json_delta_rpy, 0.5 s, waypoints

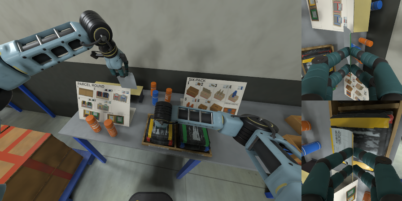R 471 -60 1031, 41 -7 -91, -90 13 -41, 0, tips 19 -3 130, 19 7 131, -19 7 130, -19 -4 129. L 591 138 1283, 49 -8 -87, 86 -14 49, 0, tips 19 3 130, 19 -8 131, -19 -8 131, -19 3 130. Base. Head 0 44. Camera 137 1 1529, 72 0 -70, 0 -100 0

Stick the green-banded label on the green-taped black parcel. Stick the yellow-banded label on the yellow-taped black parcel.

{"right": {"position": {"x": -12.1, "y": 2.2, "z": -37.5}, "rotation": {"roll": 1.3, "pitch": 7.2, "yaw": 0.0}, "thumb": {"thumb_x": -0.1, "thumb_y": 11.6, "thumb_z": -6.0}, "index": {"index_x": 0.0, "index_y": -17.0, "index_z": -9.0}, "middle": {"middle_x": 0.0, "middle_y": -17.7, "middle_z": -9.9}, "ring": {"ring_x": 0.0, "ring_y": 15.0, "ring_z": -8.0}}, "left": {"position": {"x": -0.3, "y": -0.1, "z": 0.2}, "thumb": {"thumb_x": -0.1, "thumb_y": -10.8, "thumb_z": -5.6}, "index": {"index_x": 0.0, "index_y": 18.2, "index_z": -10.5}, "middle": {"middle_x": 0.0, "middle_y": 17.1, "middle_z": -9.0}, "ring": {"ring_x": 0.0, "ring_y": -17.8, "ring_z": -10.8}}, "base": {"forward": -0.1, "left": -0.1, "turn_left": 0.0}}
